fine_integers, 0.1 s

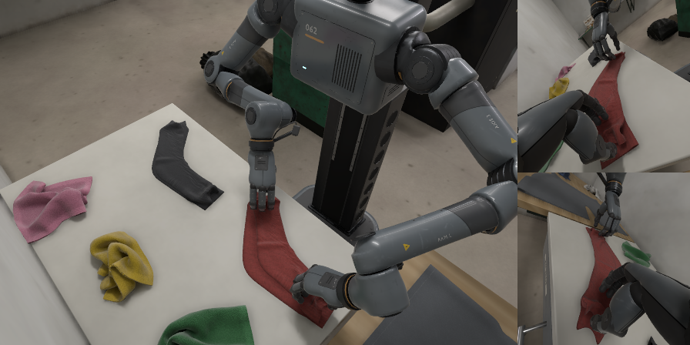R 381 31 162, -1 1 -100, 74 67 0, 43, tips 17 17 124, 26 77 124, 6 77 125, -15 77 121. L 498 307 162, 0 0 -100, -14 99 0, 43, tips 16 -17 124, 26 -76 125, 6 -77 125, -15 -77 121. Base. Camera 840 459 953, -47 -48 -74, -71 71 0
38124,3094,16216,-12694,-28620,-83,4335,1679,1718,12353,2628,7693,12446,560,7712,12474,-1531,7732,12084,49838,30660,16172,-2158,31340,-64,4290,1630,-1712,12371,2623,-7645,12465,560,-7659,12473,-1523,-7661,12147,0,0,0

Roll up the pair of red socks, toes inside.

37902,2907,17626,-12692,-28619,-66,4386,1688,1615,12355,2582,7704,12442,560,7720,12469,-1487,7749,12083,49859,30666,18099,-2158,31339,-74,4315,1640,-1695,12372,2585,-7647,12461,560,-7740,12471,-1488,-7676,12144,-1,0,-3
